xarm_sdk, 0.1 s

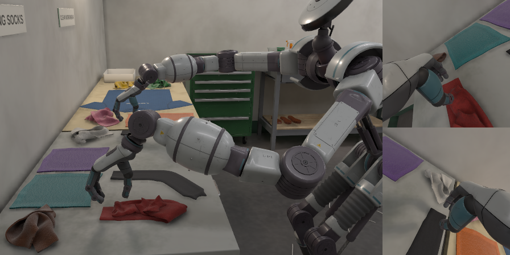R 924 -472 885, -1 0 -100, 100 -8 -1, 40, tips 21 28 153, 30 88 155, 6 88 154. L 930 322 868, -4 0 -100, -100 -1 4, 52, tips 21 -22 153, 30 -94 155, 6 -94 155. Base. Camera 818 1332 1394, -12 -95 -30, -99 12 1
right.set_servo_cartesian([924.3, -472.0, 884.8, -179.5, 0.0, 85.1])
right.set_gripper_position(286)
right.move_thumb(21.3, 27.7, 153.0)
right.move_index(29.9, 88.3, 154.7)
right.move_middle(6.0, 87.9, 154.2)
left.set_servo_cartesian([930.2, 321.9, 868.2, 177.5, -0.2, -89.7])
left.set_gripper_position(373)
left.move_thumb(21.3, -21.6, 152.9)
left.move_index(29.7, -94.4, 154.7)
left.move_middle(5.9, -94.2, 154.6)
base.move(0.0, 0.0, 0.0)

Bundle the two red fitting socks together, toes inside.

right.set_gripper_position(288)
right.move_thumb(21.4, 27.5, 153.0)
right.move_middle(6.0, 88.6, 154.3)
left.set_servo_cartesian([929.7, 321.9, 864.7, 177.4, -0.2, -89.7])
left.set_gripper_position(360)
left.move_thumb(21.3, -22.6, 152.9)
left.move_index(29.9, -94.1, 154.8)
left.move_middle(6.0, -94.1, 154.6)
base.move(0.1, -0.2, 0.0)
